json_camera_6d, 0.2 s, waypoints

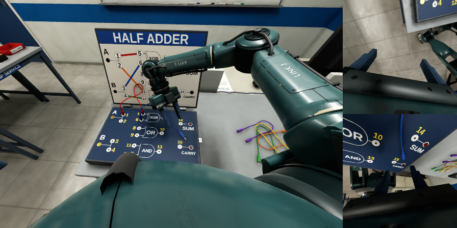R 10 23 503, 36 88 32, 78 -47 41, 50. L -442 92 295, 1 64 77, 87 38 -32, 110. Base. Head -17 50. Camera 534, 0 -64 -77
{"right": {"position": [0.010, 0.023, 0.503], "rotation": [-0.510, -0.102, 0.854, 0.780, -0.472, 0.410], "gripper": 0.050}, "left": {"position": [-0.442, 0.092, 0.295], "rotation": [0.500, -0.670, 0.549, 0.866, 0.381, -0.323], "gripper": 0.110}, "base": [0.000, 0.000, 0.000], "head": [-0.304, 0.872]}

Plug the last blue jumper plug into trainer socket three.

{"right": {"position": [0.021, 0.039, 0.526], "rotation": [-0.467, 0.067, 0.882, 0.743, -0.511, 0.432], "gripper": 0.050}, "left": {"position": [-0.442, 0.092, 0.295], "rotation": [0.500, -0.670, 0.549, 0.866, 0.381, -0.324], "gripper": 0.110}, "base": [0.000, 0.000, 0.000], "head": [-0.302, 0.871]}
